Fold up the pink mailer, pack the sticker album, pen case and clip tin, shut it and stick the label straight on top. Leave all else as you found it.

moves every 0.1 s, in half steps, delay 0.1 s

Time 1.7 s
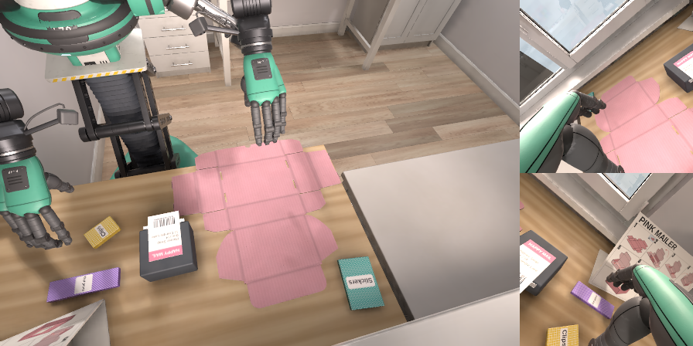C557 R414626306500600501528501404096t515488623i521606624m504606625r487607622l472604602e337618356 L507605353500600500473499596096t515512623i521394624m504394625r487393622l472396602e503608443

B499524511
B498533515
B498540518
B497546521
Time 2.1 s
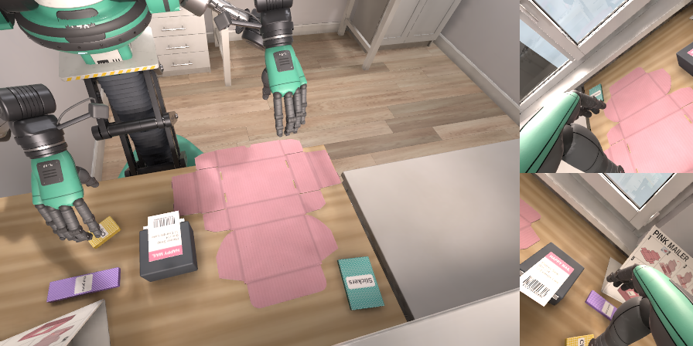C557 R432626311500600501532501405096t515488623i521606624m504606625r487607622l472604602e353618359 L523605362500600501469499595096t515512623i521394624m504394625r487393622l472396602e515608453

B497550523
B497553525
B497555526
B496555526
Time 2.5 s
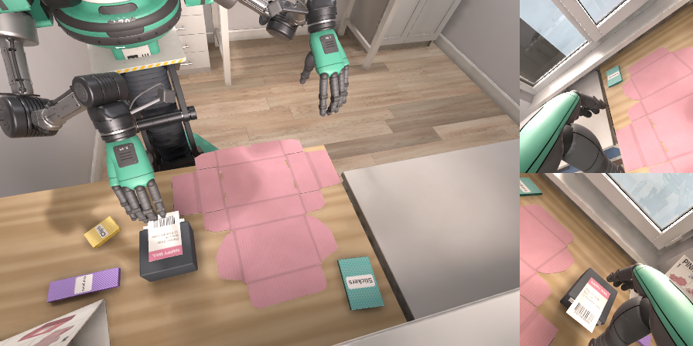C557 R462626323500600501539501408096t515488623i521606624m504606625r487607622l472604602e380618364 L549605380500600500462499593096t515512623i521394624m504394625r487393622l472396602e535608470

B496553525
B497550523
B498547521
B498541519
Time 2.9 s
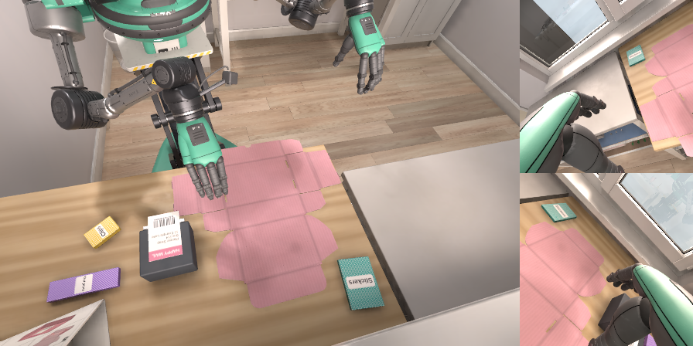C557 R490625336500600501545501411096t515488623i521606624m504606625r487607622l472604602e405618371 L573605400499600500456500590096t515512623i521394624m504394625r487393622l472396602e552608488

B498534516
B499527513
B499519509
B499509504
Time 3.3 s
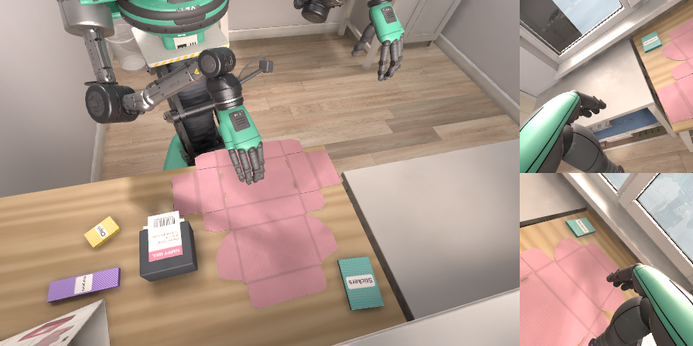C557 R506625345500600501549501413096t515488623i521606624m504606625r487607622l472604602e419618376 L587606412499600500452500588096t515512623i521394624m504394625r487393622l472396602e562608498

hold
hold
hold
hold
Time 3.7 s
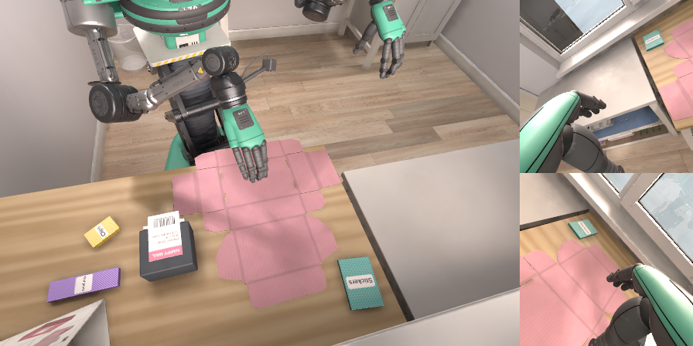C557 R505626344500600501549501413096t515488623i521606624m504606625r487607622l472604602e419618377 L586605411500600500452500588096t515512623i521394624m504394625r487393622l472396602e562608499

hold
hold
hold
hold
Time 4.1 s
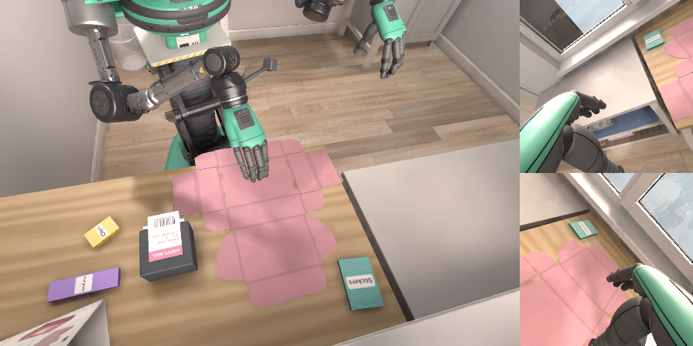C557 R506626345500600501549501413096t515488623i521606624m504606625r487607622l472604602e420618377 L587605412499600500452500588096t515512623i521394624m504394625r487393622l472396602e562608499

hold
hold
hold
Li499500500m500508500r500502501
Li497500500m500530494r500525500l501510505
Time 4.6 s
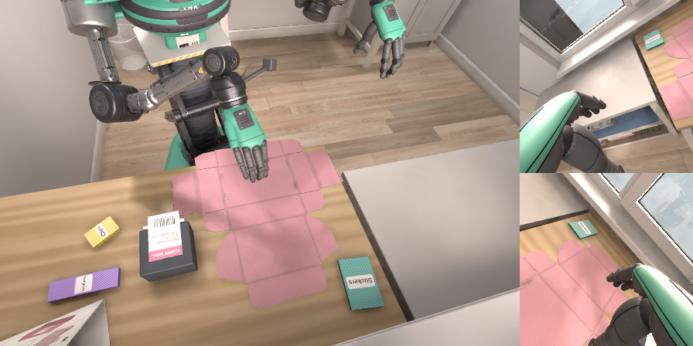C557 R506626345500600501549501413096t515488623i521606624m504606625r487607622l472604602e420618377 L587605412499600500452500588096t515512623i521394624m504394625r487393622l472396602e562608499

Li495500500m501553474r501555484l504540505
Li495500500m502552453r502560458l507562484
Lm502532456r502540445l506553458
Lr501514460l504527455
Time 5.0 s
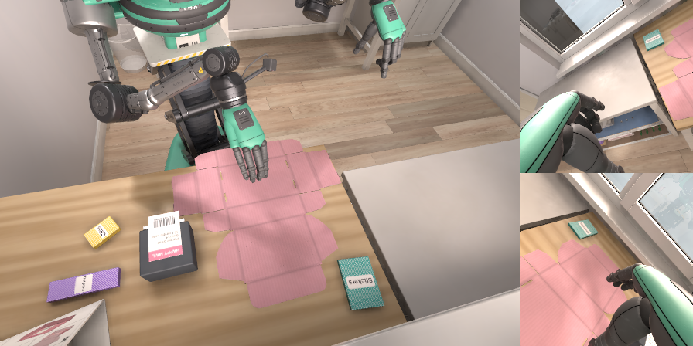C557 R506626345500600501549501413096t515488623i521606624m504606625r487607622l472604602e420618377 L586605412499600500452500588074t515512623i516395624m505452591r489454595l477448600e562608499

Lr501502483l500505472
Lr501500496l500500492
Ll501500498
Rm500499500 Lr500500499l501500498
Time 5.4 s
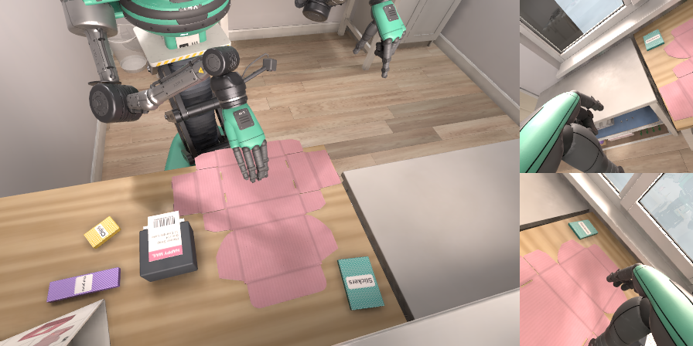C557 R506626345500600501549501413096t515488623i521606624m504606625r487607622l472604602e420618377 L586605412499600500452500588072t515512623i515395624m506457575r490460567l479462562e562608499

Ri498500500m500488501r500494501l500499500
Ri496500500m500457488r500467498l502482507
Ri495500500m502442464r502438474l505451500 Ll500499499
Rm502454454r502443453l507437475
Ri498500500m502478464r503467451l505454453
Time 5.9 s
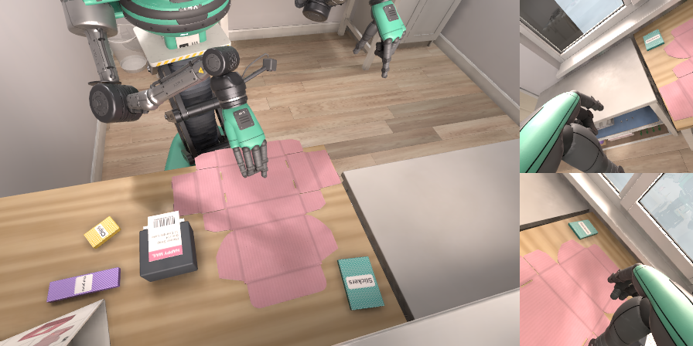C557 R506626345500600501549501413077t515488623i517605624m504555604r487557610l474571608e420618377 L586605412499600500452500588072t515512623i515395624m506457575r490460566l479462560e562608499

Rr502492471l503482460
Rm500498493l500499479
Rm500500495l501500496
Rr500501496l501501496
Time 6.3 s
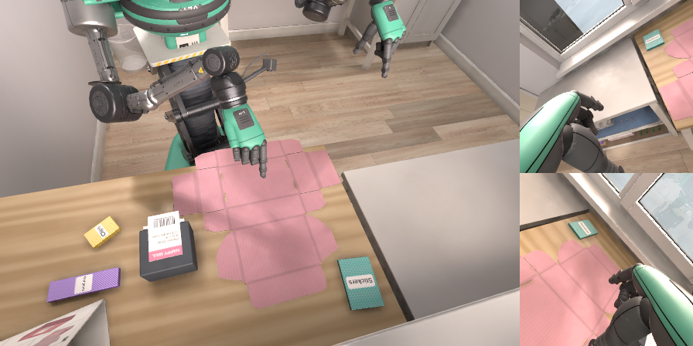C557 R506626345500600501549501413072t515488623i516605624m506543577r490539570l478538562e420618377 L586605412499600500452500588072t515512623i515395624m506457575r490460566l479461560e562608499

hold
hold
hold
Rr500500499
hold
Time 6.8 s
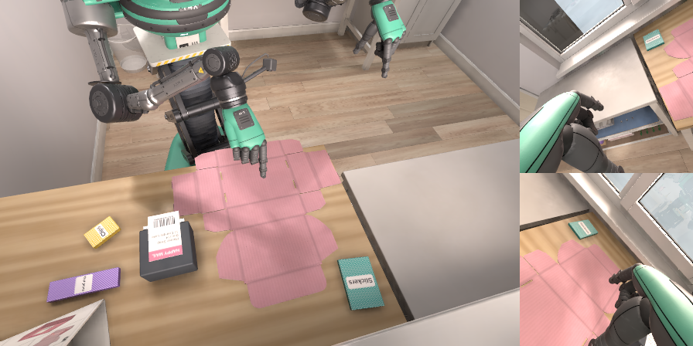C557 R506626345500600501549501413072t515488623i516605624m506544574r490540566l479539559e420618377 L586605412499600500452500588072t515512623i515395624m506457575r490460566l479461560e562608499

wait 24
R477518500500508504500 L489522476500504500500
R451536501501518508500 L478544453503508501500
R434550501502524512500 L470558436503512501500
R427554499500526513500 L467564429503514501500
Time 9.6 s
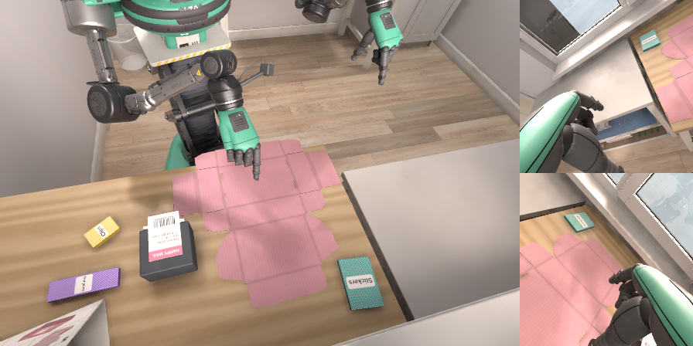C557 R499630345496600501541503409072t515488623i516605624m506544574r490540566l479539559e414621378 L584612405499600502456498590072t515512623i515395624m506457575r490460566l479461560e562609495

R423558500501526515500 L467568427503514501500
R424558502501528515500 L467568427502512499500
R423558500501528515500 L467568427502512499500
R425556500501526515500 L465568428503514501500
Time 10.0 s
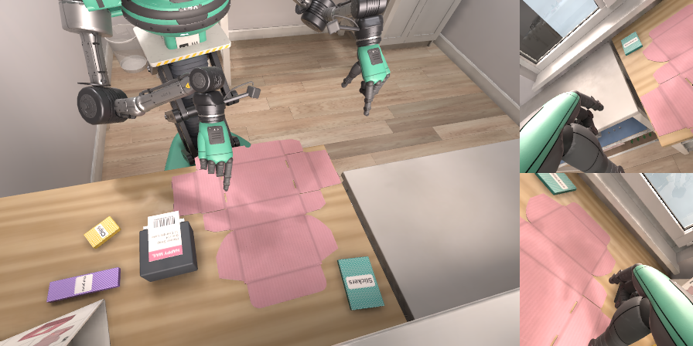C557 R483643345487599504522507403072t515488623i516605624m506544574r490540566l479539559e404626382 L577626390499600504464496593072t515512623i515395624m506457575r490460566l479461560e560613485

R432552500501524515500 L465568428503514501500
R442544500500520513500 L467570427503512501500
R467526502500512506500 L467570427500512500500
L467568427500514500500
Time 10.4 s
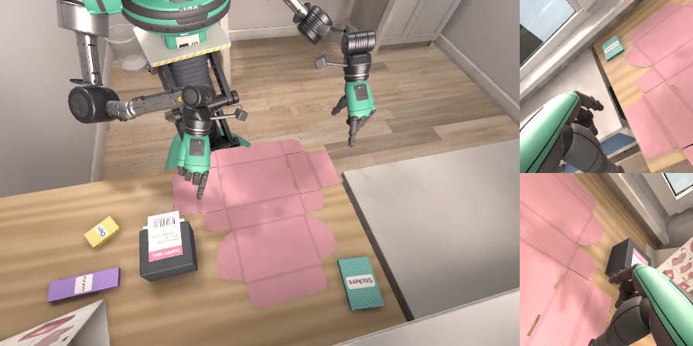C557 R469653345479597507505508400072t515488623i516605624m506544574r490540566l479539559e398628385 L569641375498600507474492596072t515512623i515395624m506457575r490460566l479461560e556618473

L469562433503512501500
L475552443503510501500
L483530466500506500500
hold
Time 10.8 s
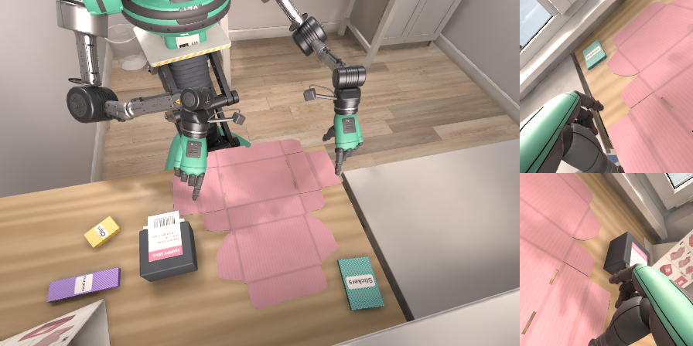C557 R469654345479597507504508400072t515488623i516605624m506544574r490540566l479539559e398628385 L563653362498600510482490598072t515512623i515395624m506457575r490460566l479461560e551620463

L498500501
hold
hold
hold
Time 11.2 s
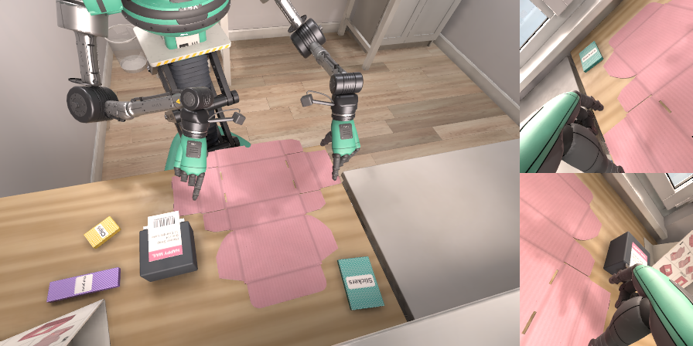C557 R469653345479597507504508400072t515488623i516605624m506544574r490540566l479539559e398628385 L563654362499600509482491598072t515512623i515395624m506457575r490460566l479461560e551620463

hold
hold
hold
R499526492e494498500 L499524498
R499554485e491502503 L496550495
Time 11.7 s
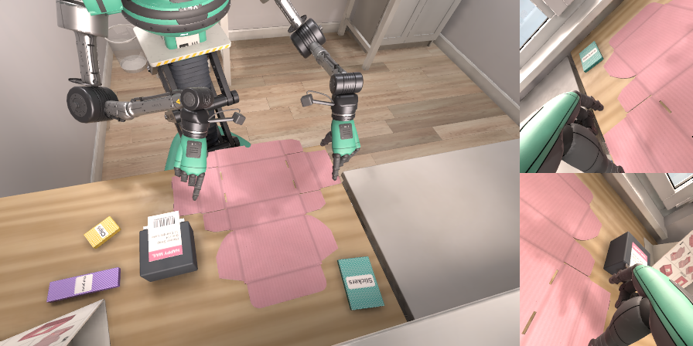C557 R469655345479598507504508400072t515488623i516605624m506544574r490540566l479539559e397628385 L563655362499600509482491598072t515512623i515395624m506457575r490460566l479461560e551620463

R501566478 L494564496500502500500
R502560478500502500500 L495564498
R504546477 L497552499
R504534482 L497538499
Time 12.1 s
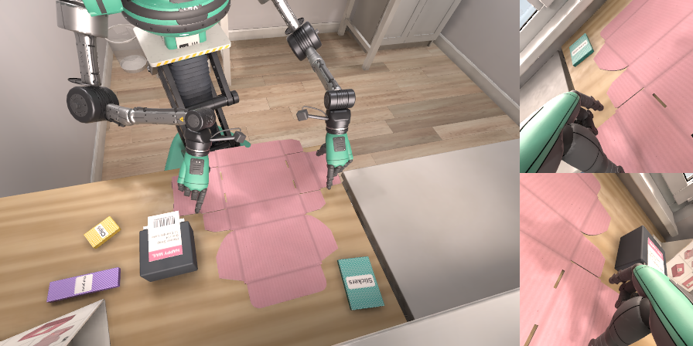C557 R469668340478597508503509400072t515488623i516605624m506544574r490540566l479539559e397629387 L562668361499600509483491598072t515512623i515395624m506457575r490460566l479461560e548623464

R502518489 L500520500
L500508500
hold
hold
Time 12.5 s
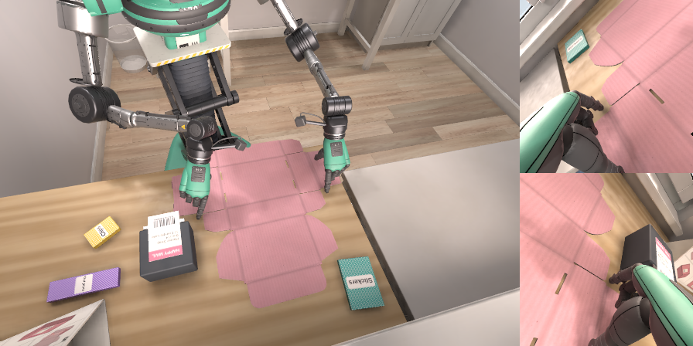C557 R470670339479597508503508400072t515488623i516605624m506544574r490540566l479539559e398630387 L562671361499600509483491598072t515512623i515395624m506457575r490460566l479461560e547624464

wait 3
R500500500
R500502500 L501500502
L501502502
R498502501 L500504500
R502502516500498500500 L504504516
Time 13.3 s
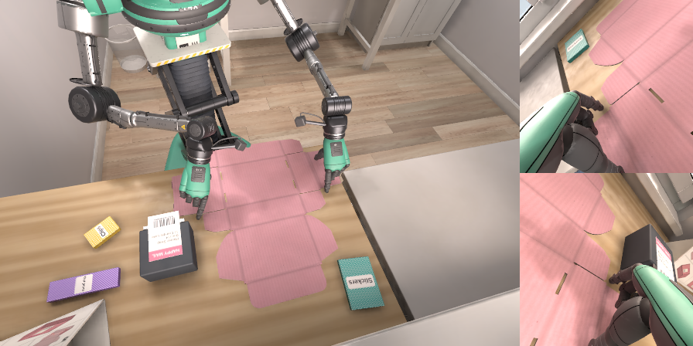C557 R470671339479597507503508400072t515488623i515606624m506544574r490540566l479539559e398630387 L562671361499600509483491598072t515512623i515395624m506457575r490460566l479461560e547624464

R510502539 L508504544500498500500
R517502558500498500500i500499500 L513504565
R519502563 L515502571500498500500
R516502562503498501500i500498501 L515500571500498500500
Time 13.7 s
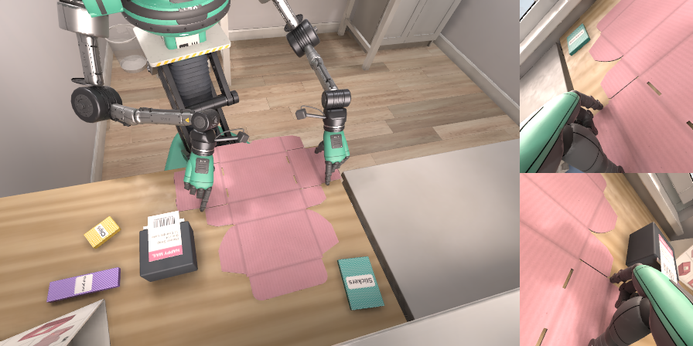C557 R472671349479598506505508400073t515488623i515607623m506544574r490540566l479539559e398632390 L565672372499600508481492598073t515512623i515393623m506457575r490460566l479461560e550625475

R516502560503496501500 L513500570501496502500i500503501
R512502545i501496502 L510500550
R506500521 L505500524
Ri501495502
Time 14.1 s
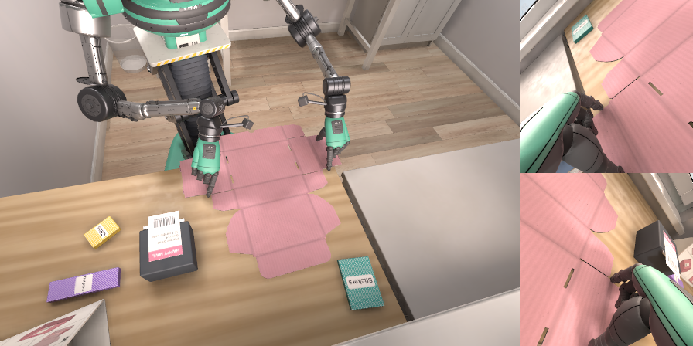C557 R475671358478597506506508401073t515488623i515607623m506544574r490540566l479539559e399634393 L567672383498600508480492598072t515512623i515394624m506457575r490460566l479461560e551623486

R500502500 L499500498502500499500
hold
Ri501497501
hold
Li501501500
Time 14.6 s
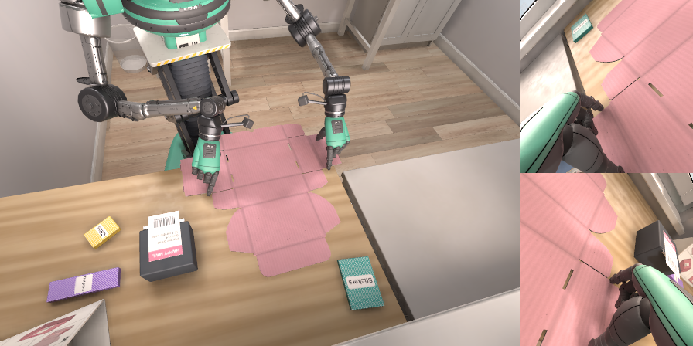C557 R475671358478597506506508401072t515488623i515606623m506544574r490540566l479539559e399634393 L566671383498600508480492598071t515512623i515395624m506457575r490460566l479461560e551623485

Ri502496502 Li501502500
Li501503501
Rt500501500i501491503 Lt500499500i500506502
R504484499502496499500t500506501i501487502 L493482505498502501500t500494501i500514502
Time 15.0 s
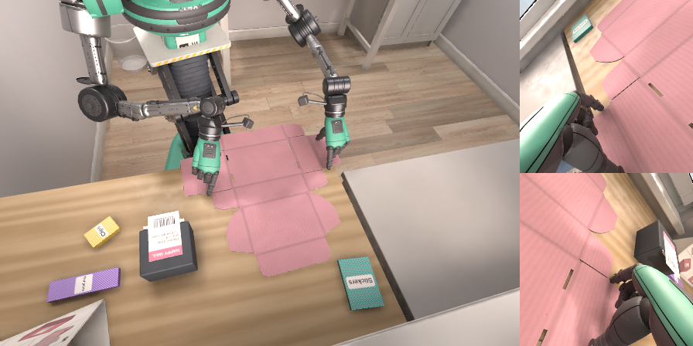C557 R475671358478597506506508401072t515488623i515606623m506544574r490540566l479539559e399634393 L566671382498600508480492598071t515512623i516396624m506457575r490460566l479461560e551623485

R508462497503490497500t500511501i500488502 L483456513496502500500t500489501i500517496
R517458494504482494500t500514500i500491500 L465454526489504498500t500486501i500513494
R525476493505472492500t500513496i500491492 L442476538480508497500t500487496i500510486
R530492493505466492500t500512490i500489488 L427494546476510498500t500488490i500508488
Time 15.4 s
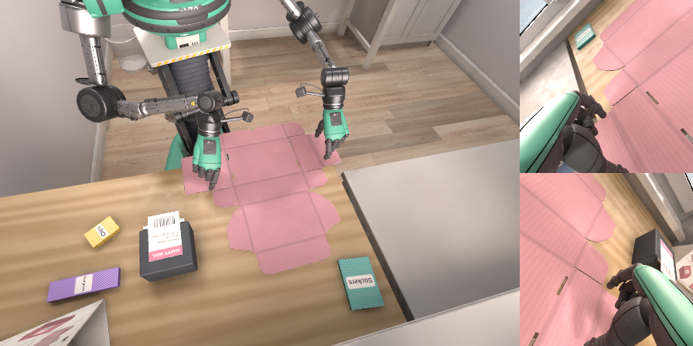C557 R478665357481598507516510402052t515501624i515592625m506544574r490540566l479539559e399632391 L561664386500600502482498598049t515500624i516414620m506457575r490460566l479461560e551622495

R531500491505464492500t501513484i501488483 L424498547476510498500t501487483i500504492
R531502491507466491500i500497493 L424500547476510498500t501490488i500501498
R531502491507466489500t500505492i500497494 L424502547476510498500t499492501i501509495m500500498r500500499l500500498
R531502491507466489500t499503499i500498500e490488484 L424502549476510498500t499501500i500502497m500500499r500499500l500500499
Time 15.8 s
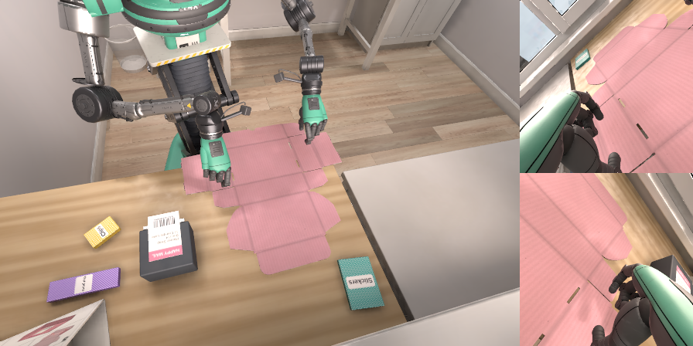C557 R484665355485599507541513410032t517515609i516580611m506544574r490540566l479539559e398631389 L545664395501599484489516598031t516485609i516420610m506457575r490460566l479461560e545620514

R531504491507466489500t499499500i500500499 L424502549475510496500t499498499i500503500r500500499
R531504491507466489500t500502500i500498500 L425504547475508496500t500501494i499496500m500500501r500500501l500500501
R531504491505464490500t501506498i501493498m500500498r500500497l500500498 L427508546476508498500i500498500
R531502491505464490500t500499500i500500499m501500500r499500500l500499500 L442524538480508499500
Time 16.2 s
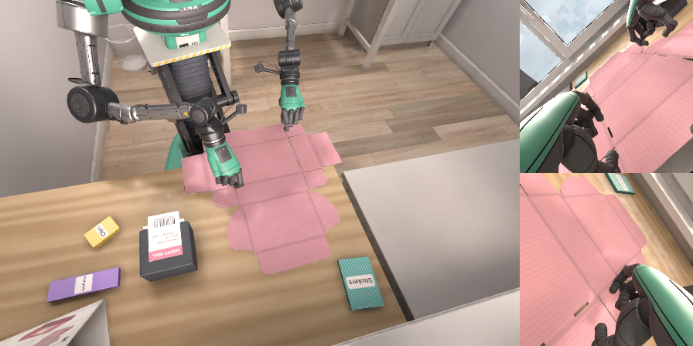C557 R491666353490599508564513424029t516517608i516578609m506544574r490540566l479539559e397628385 L529664405501594466496534594028t516483609i516424608m506457574r490460566l479461559e533617529

R531502491507466491500t500502499i500498499m500500499r500500499l500500499 L462546525489506498500
R533504490507466491500t500497500i500504499m500500501r500500501l500500501 L481560511494502500500t500500499
R533504490507466491500t500498499r500500501l500500501 L493562505
R531506491507466489500m500500501 L500544500
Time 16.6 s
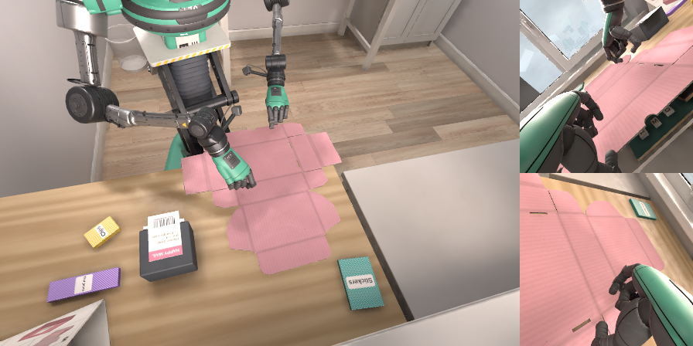C557 R498666352494599511582511444027t516518607i516576608m506544573r490540565l479539559e400626382 L522673409501591458499542591029t516484607i516422608m506457574r490460566l478461560e525619532

R531504491507466489500 L500520500
R531502491505466490500 L500504500
R531502491505466490500
R533504490505466492500
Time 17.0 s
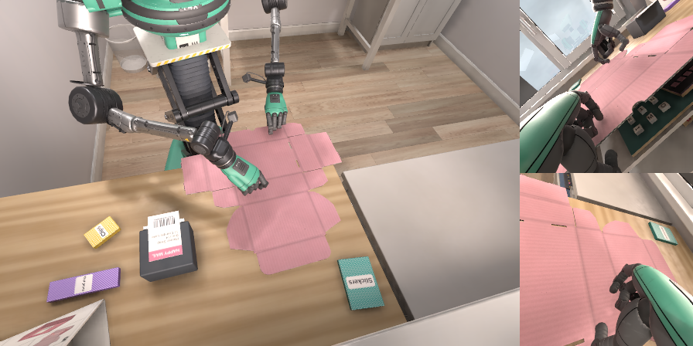C557 R505667350498599514594507467030t516516607i516578607m506544574r490540566l479539560e405624380 L522678409501591458499542591029t516484607i516422608m506457574r490460566l478461560e525619532

R533504490507466491500
R529502492505468492500
R523502492504474492500
R513500495502484495500
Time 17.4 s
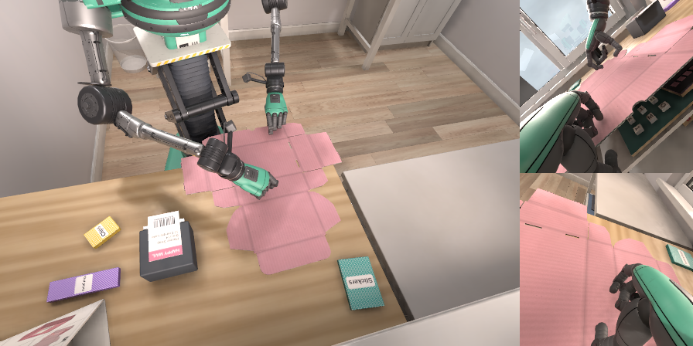C557 R512668348500598519600502491030t516516607i516578607m506544574r490540566l479539560e414621377 L522678409501591458499542591029t516484607i516422608m506457574r490460566l478461560e525619532

R506500500
hold
R500500500500500500500
hold
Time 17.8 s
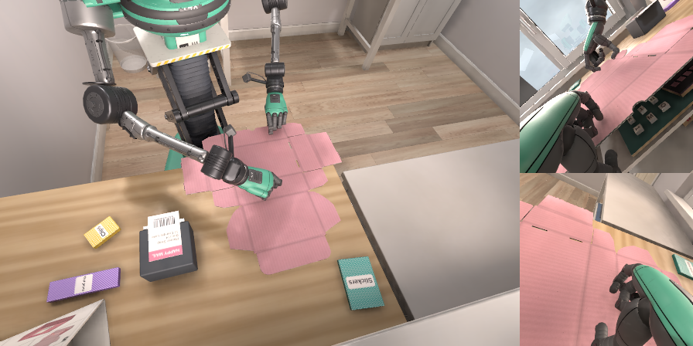C557 R513668348501598520600500496030t516516607i516578607m506544574r490540566l479539560e415620377 L522678409501591458499542591029t516484607i516422608m506457574r490460566l478461560e525619532

hold
R499512503
R499526503
R500536504 L505498483
R501536504 L511494460502500499500
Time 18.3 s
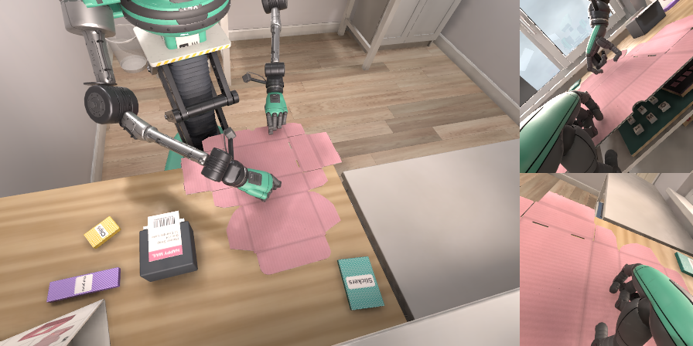C557 R513673348501598520600500496030t516516607i516578607m506544574r490540566l479539560e416621378 L522678408501591458499542591029t516484607i516422608m506457574r490460566l478461560e526620531

R501526504 L511470455506500500500
R500514500 L508436469513500501500
L505414479517500500500
L506410476517500500500
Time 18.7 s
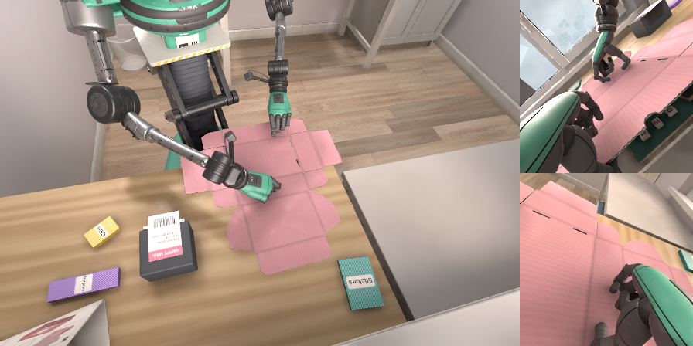C557 R513674348501598519600500495029t517516607i516578607m506544574r490540566l479539560e416622379 L524667401501594465499535594030t516484607i516422608m506457574r490460566l478461560e532622524

R499514503 L507412468517500500500
L509414460517500500500
Rt499499500 L511418453515500501500
L513422448511500502500t501500500
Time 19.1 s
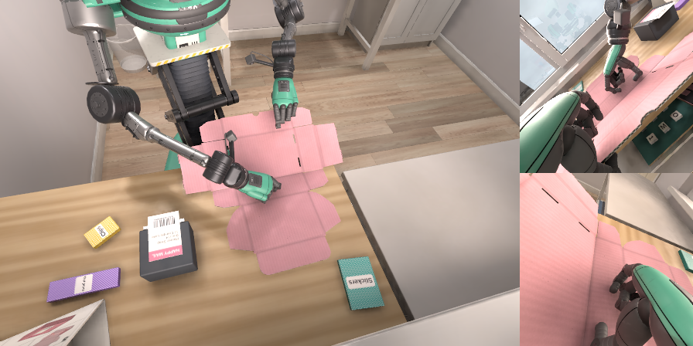C557 R513674348500598519600500495029t516517607i516578607m506544574r490540566l479539560e416622379 L526649394501597476499524597030t515484607i516422608m506457574r490460566l478461560e542625510

L515428443511500500500
Rt499499501 L517430443509500501500
L510430464506500500500
L501432497t500499499
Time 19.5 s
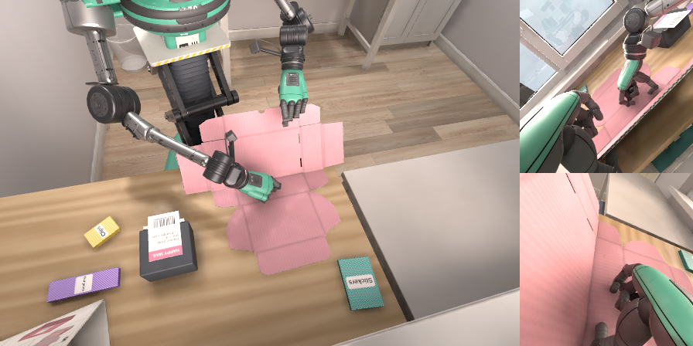C557 R513674348500598519600500495029t517516607i516578607m506544574r490540566l479539560e416622379 L528634384501599483499517599030t517485607i516422608m506457574r490460566l478461560e548626490

Rt498499501 L496452512
L499480509
hold
hold
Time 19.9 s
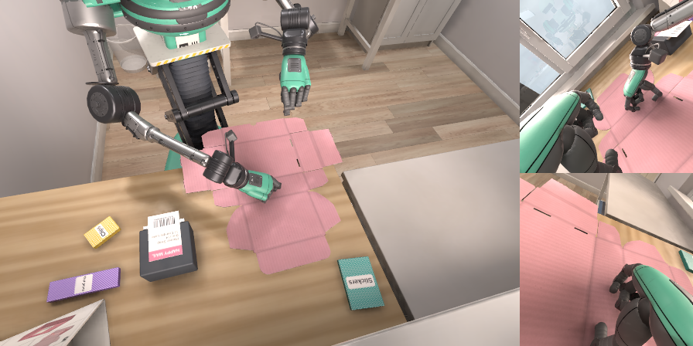C557 R513674349500598519600500495030t517516607i516578607m506544574r490540566l479539560e416622379 L528628386501599483499517599029t517483607i516422608m506457574r490460566l478461560e550625489

hold
hold
Rt497499500 L503502497
hold
L502500495
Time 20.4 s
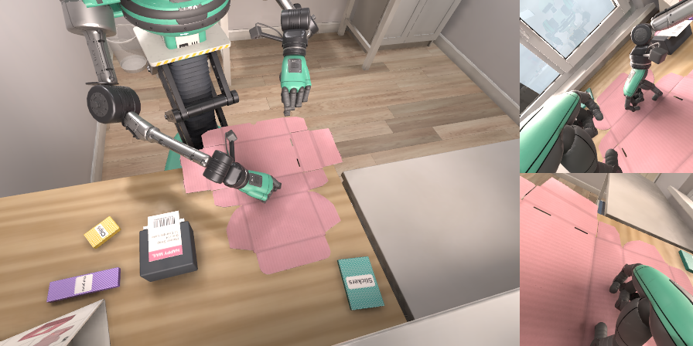C557 R513674349501598519600500495030t516516607i516578607m506544574r490540566l479539560e416622379 L528628386501599483499517599029t517483607i516422608m506457574r490460566l478461560e550625489

hold
hold
R497482497 L501528504507500502500t499501501i500499500
R495452491500504500500 L499554509511500502500t499507508i499494508
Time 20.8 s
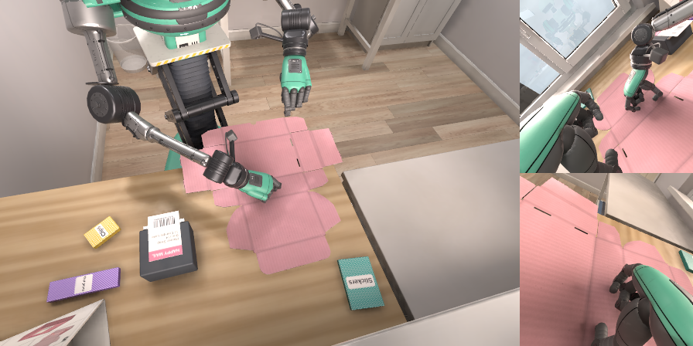C557 R513674349500598519600501496030t515516607i516578607m506544574r490540566l479539560e416622379 L528630386500599485499515599029t516483607i516422608m506457574r490460566l478461560e550625489

R492440473498516501500t500499500 L499566513513502500500t499510514i499488517
R486450461498528505500t502500500 L497564514515502499500t499515516i499486516
R481464454496534508500t502501500 L497564514515500499500t499517510i500487509
R483474453496534508500 L497564514515500501500t501514504i500489502
